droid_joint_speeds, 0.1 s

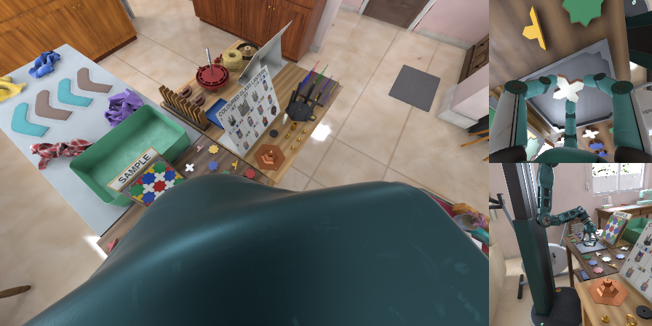R joints -43 -20 119 -37 -83 -113, 278 92 54, 1 0 -100, -91 42 -1, 48, tips 0 -32 152, 28 16 152, -28 16 151. Torso joints 739. Base. Camera 84 -24 850, 37 -16 -91, -40 -92 0

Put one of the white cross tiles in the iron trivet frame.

[-0.42, -0.04, -0.03, -0.11, -0.32, 0.53, 0.78, 0.000, 0.000, 0.000, 0.000, 0.000, 0.000, 0.000, 0.000, 0.000, 0.000, 0.000, 0.000, 0.00]
